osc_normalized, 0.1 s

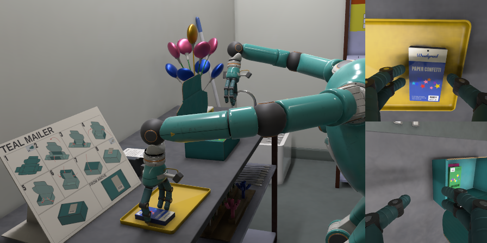R 565 -212 151, -1 41 -91, 0 91 41, 49, tips 0 -34 146, 12 32 147, -12 33 147. L 570 592 28, 6 0 -100, 12 99 1, 66, tips 0 42 146, 12 -41 147, -12 -41 147. Base. Camera 78 1544 593, 37 -89 -28, -93 -37 -6

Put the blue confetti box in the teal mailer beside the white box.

[0.000, 0.000, 0.000, 0.000, 0.000, 0.000, 0.21, 0.000, 0.000, 0.000, 0.000, 0.000, 0.000, 0.000, 0.000, 0.000, 0.000, 0.001, -0.006, 0.000, 0.000, 0.000, -0.05, 0.000, 0.000, 0.000, 0.000, 0.000, 0.000, 0.000, 0.000, 0.000, 0.000, 0.000, 0.000]
